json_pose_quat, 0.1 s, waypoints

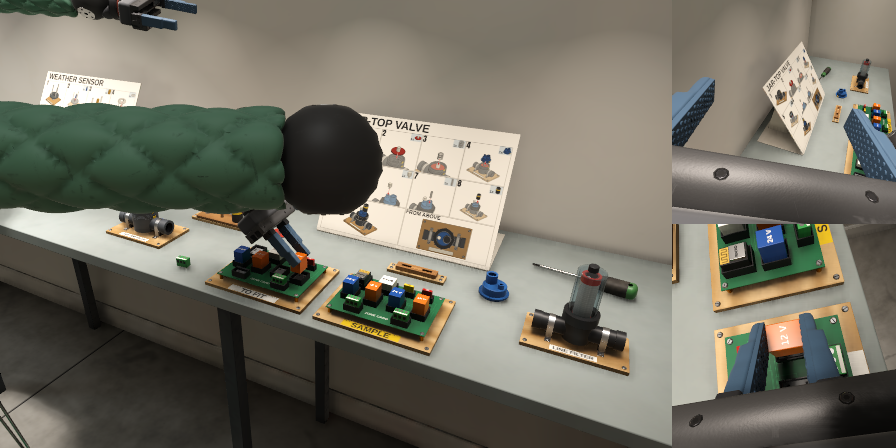R 686 -306 78, 24 -68 -69, -94 -33 0, 27. L 744 157 482, 63 -76 -16, -77 -60 -21, 110. Base. Camera 137 -977 577, 62 64 -44, 72 -69 1
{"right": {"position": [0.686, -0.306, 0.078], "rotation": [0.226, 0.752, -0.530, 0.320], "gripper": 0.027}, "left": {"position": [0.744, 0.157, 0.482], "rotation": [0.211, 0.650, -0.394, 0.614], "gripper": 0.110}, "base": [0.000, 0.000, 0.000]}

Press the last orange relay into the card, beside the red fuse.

{"right": {"position": [0.686, -0.305, 0.079], "gripper": 0.000}, "left": {"rotation": [0.211, 0.650, -0.395, 0.614]}}
